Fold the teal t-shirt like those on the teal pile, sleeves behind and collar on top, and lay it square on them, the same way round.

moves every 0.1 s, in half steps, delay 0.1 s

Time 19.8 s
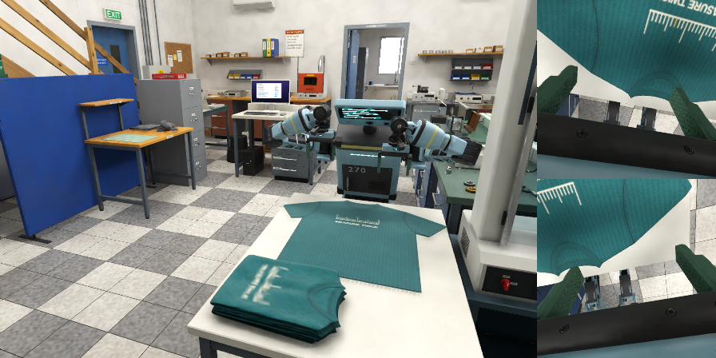C519 R562610648500600500406500534110e505590685 L638619612501600501406500534110e709591600

hold
E498490
E494464
E489433
E486410
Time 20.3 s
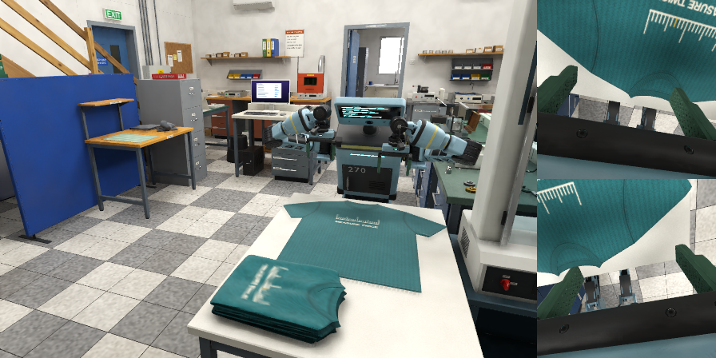C519 R562610648500600500406500534110e505590685 L638619612501600501406500534110e709591600

E485406
E488425
hold
hold
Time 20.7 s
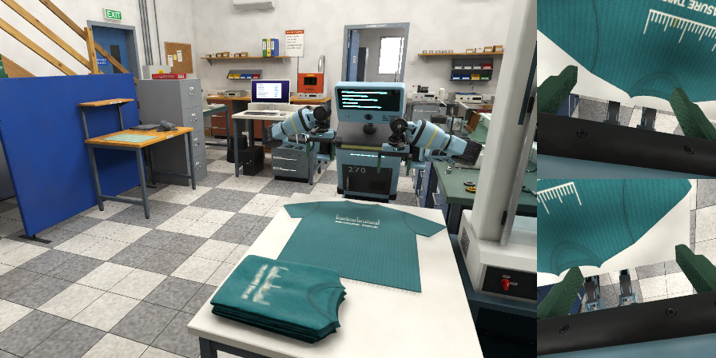C519 R562610648500600500406500534110e505590685 L638619612501600501406500534110e709591600

hold
hold
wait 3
E495502
E476509
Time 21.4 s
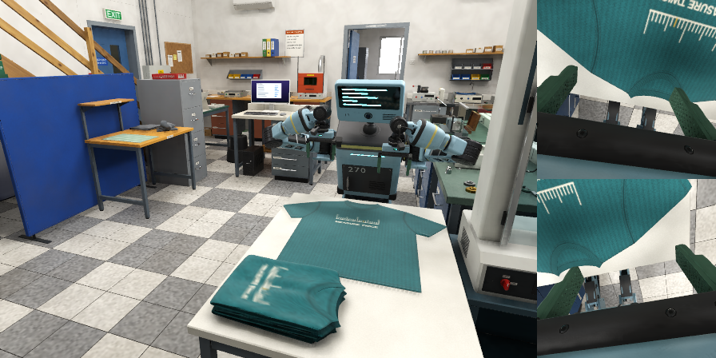C519 R562610648500600500406500534110e505590685 L638619612501600501406500534110e709591600

E446520
E412532
E382542
E361549
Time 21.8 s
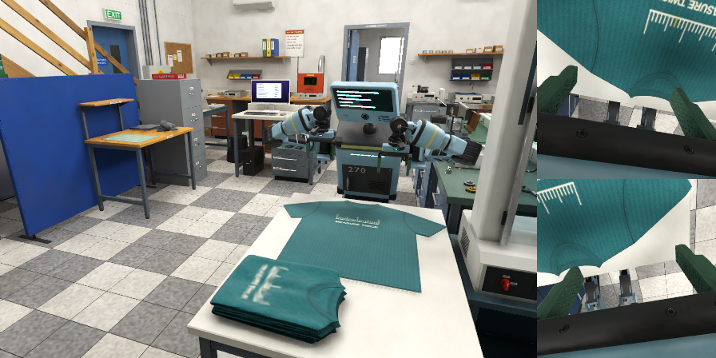C519 R562610648500600500406500534110e505590685 L638619612501600501406500534110e709591600

E350553
E352553
E365548
E389540
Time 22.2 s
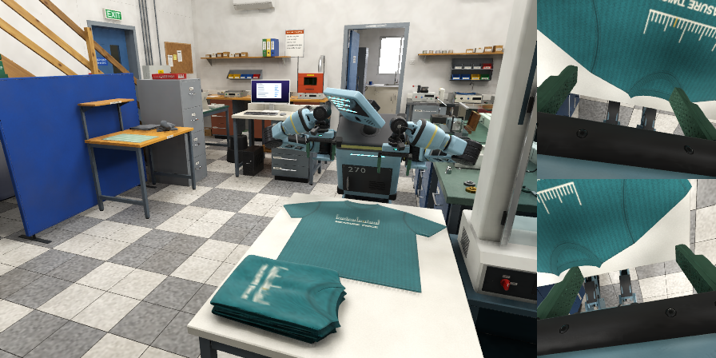C519 R562610648500600500406500534110e505590685 L638619612501600501406500534110e709591600

E422528
hold
hold
hold
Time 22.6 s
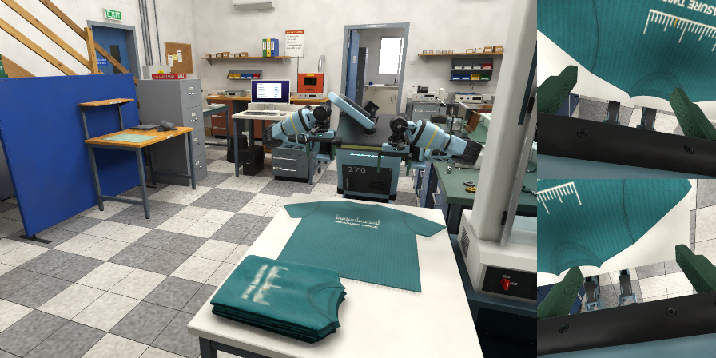C519 R562610648500600500406500534110e505590685 L638619612501600501406500534110e709591600

hold
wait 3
E504500
E521500
E550500
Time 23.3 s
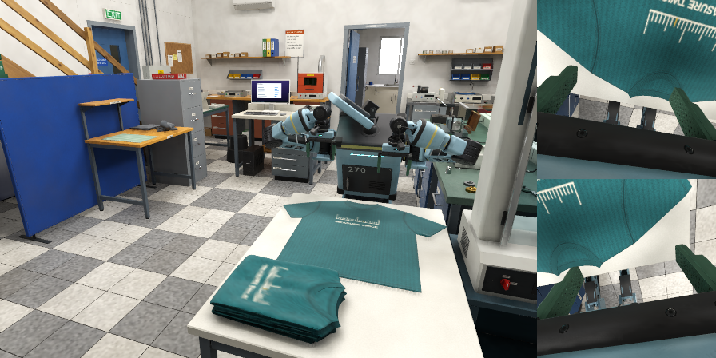C519 R562610648500600500406500534110e505590685 L638619612501600501406500534110e709591600

E583500
E613500
E636500
E650500
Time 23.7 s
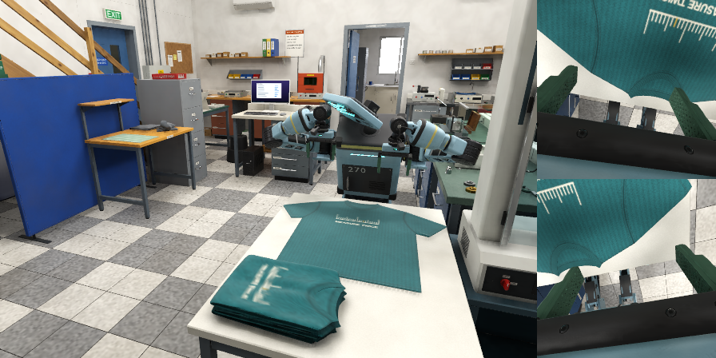C519 R562610648500600500406500534110e505590685 L638619612501600501406500534110e709591600

E653500
E646500
E627500
E600500
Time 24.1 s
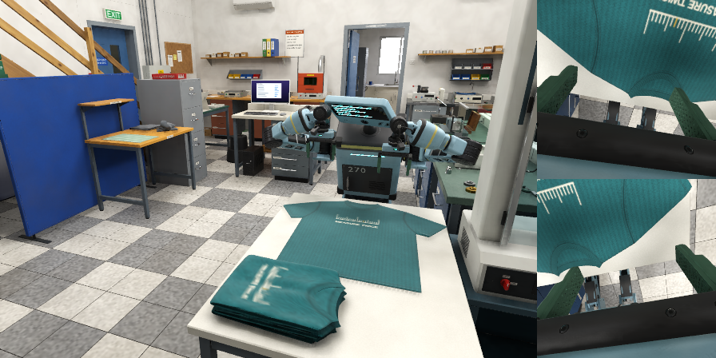C519 R562610648500600500406500534110e505590685 L638619612501600501406500534110e709591600

E565500
hold
hold
hold
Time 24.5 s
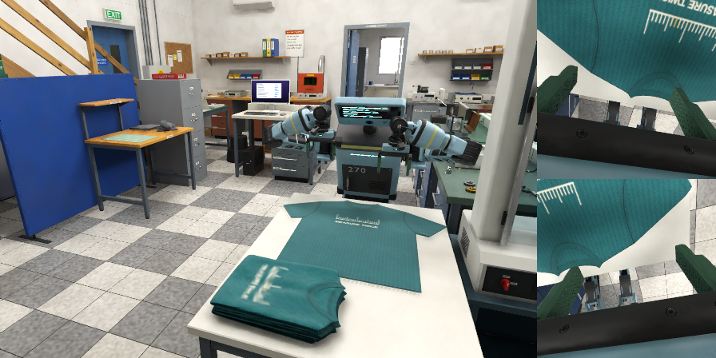C519 R562610648500600500406500534110e505590685 L638619612501600501406500534110e709591600

hold
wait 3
B500497500
B499491500
B498482500
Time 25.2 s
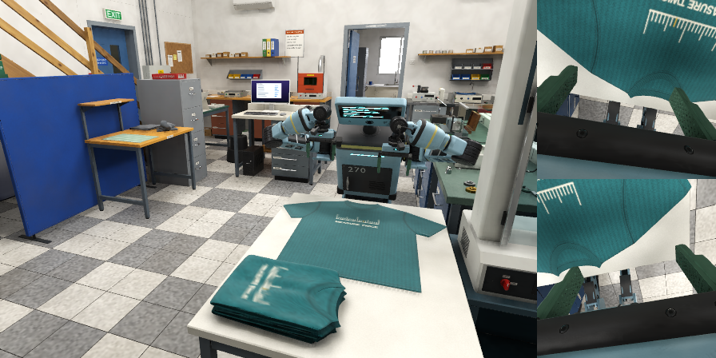C519 R562610648500600500406500534110e504590685 L638619612500600501406500534110e708591600

B497475500
B497472500
B497474500
B497479500
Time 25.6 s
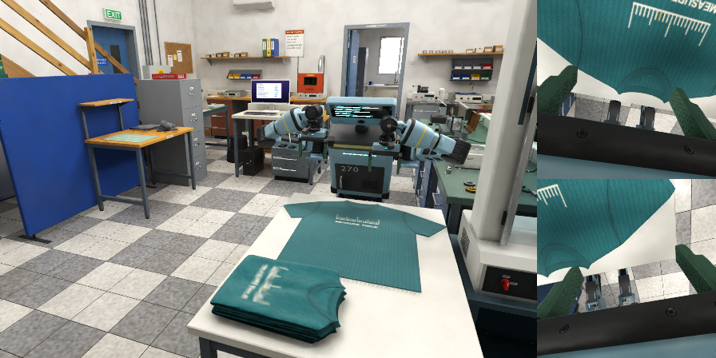C519 R552610653500600500406500534110e496590690 L628619617501600501406500534110e700591604

B498487500
hold
hold
B500500500
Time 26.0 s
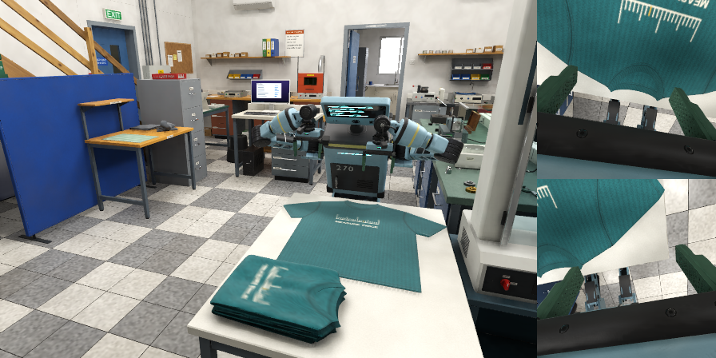C519 R548610656500600500406500534110e490590693 L623619620501600500406501534110e694591607

B500498500
B500496500
B500495500
B499495500
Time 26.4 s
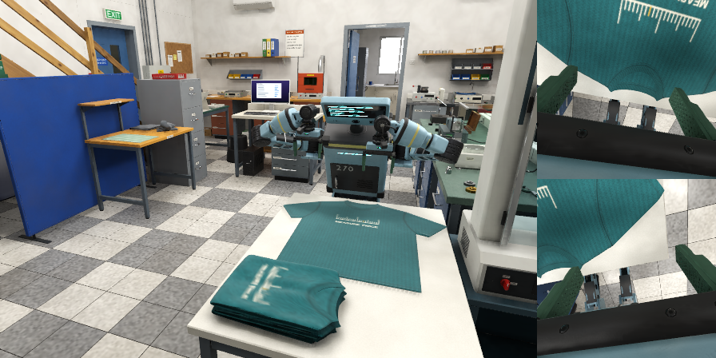C519 R547610656500600500406500534110e490590693 L623619620501600501406500534110e694591607

B499494500
B499493500
B499492500
B499492500
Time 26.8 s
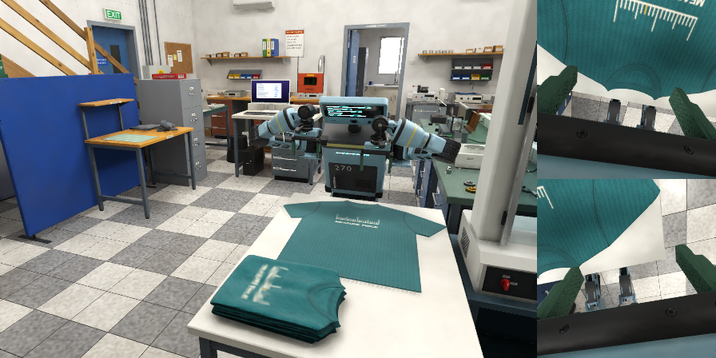C519 R545610657500600500406500534110e487590694 L620619621501600501406500534110e691591608

B499491500
B499491500
B499490500
B499490500
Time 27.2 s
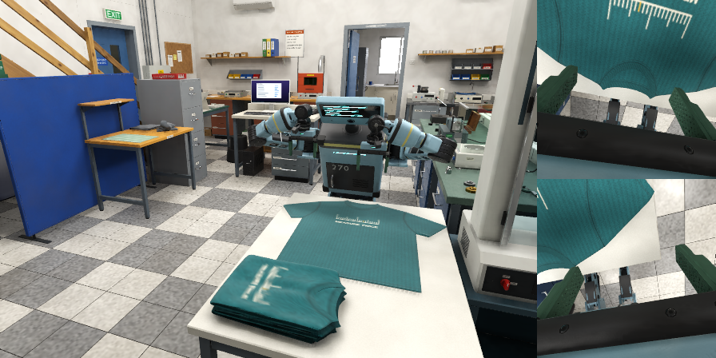C519 R541610659500600500406500534110e484590696 L617619623501600501406500534110e688591610

B499490500
B499490500
B499489500
B499489500
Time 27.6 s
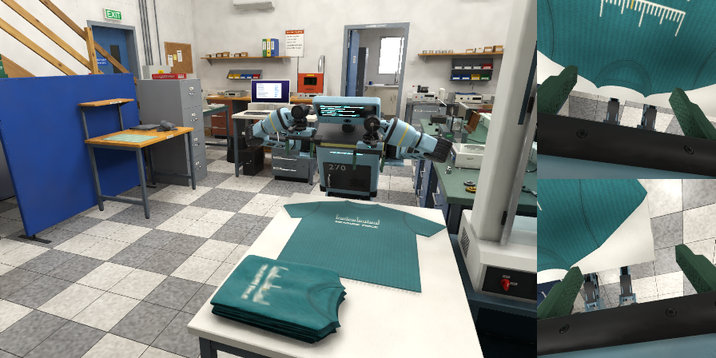C519 R537610661500600500406500534110e480590698 L613619625501600501406500534110e684591612

B499489500
B498489500
B498490500
B499490500
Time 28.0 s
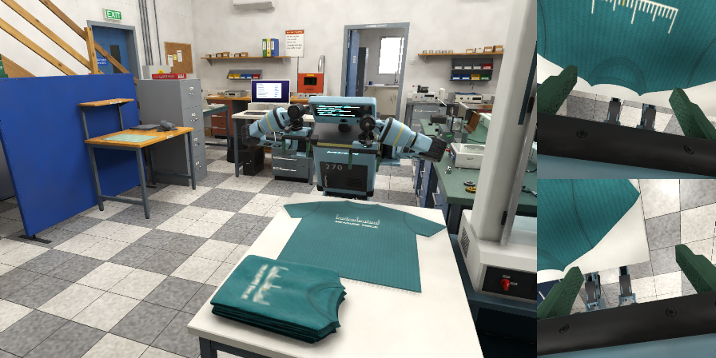C519 R533610663500600500406500534110e476590700 L609619627501600501406500534110e680591614

B499490500
B499491500
B499491500
B499492500
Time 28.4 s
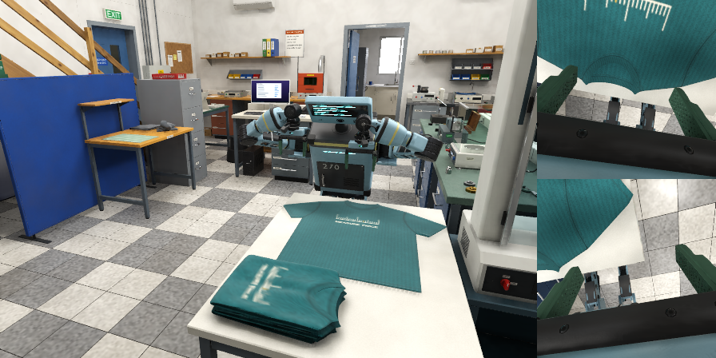C519 R529610665500600500406500534110e472590702 L605619629501600501406500534110e676591616

B499492500
B499493500
B500494500
B500495500
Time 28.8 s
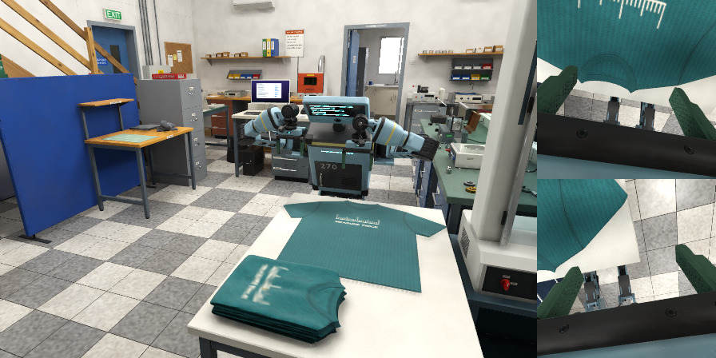C519 R526610666500600500406500534110e469590703 L602619630501600501406500534110e673591618

B499495500
B499496500
B500497500
hold
